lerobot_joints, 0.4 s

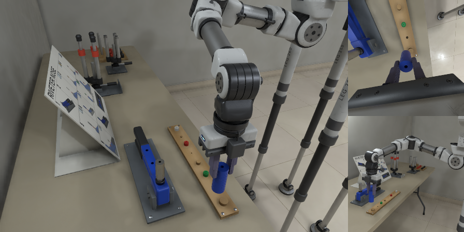R joints 4 103 -102 93 -77 77 -9, 655 357 891, 0 0 -100, -100 -9 0, 31. Torso joints 632. Base. Camera 856 709 1293, -20 -81 -55, -97 22 2
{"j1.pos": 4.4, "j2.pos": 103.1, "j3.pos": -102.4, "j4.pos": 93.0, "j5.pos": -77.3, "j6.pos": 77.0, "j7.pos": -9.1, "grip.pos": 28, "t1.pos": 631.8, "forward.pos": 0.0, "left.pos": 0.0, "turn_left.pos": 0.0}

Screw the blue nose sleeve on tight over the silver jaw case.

{"j1.pos": 5.7, "j2.pos": 103.5, "j3.pos": -95.1, "j4.pos": 80.7, "j5.pos": -75.6, "j6.pos": 87.1, "j7.pos": -71.7, "grip.pos": 20, "t1.pos": 631.8, "forward.pos": 0.0, "left.pos": 0.0, "turn_left.pos": 0.0}
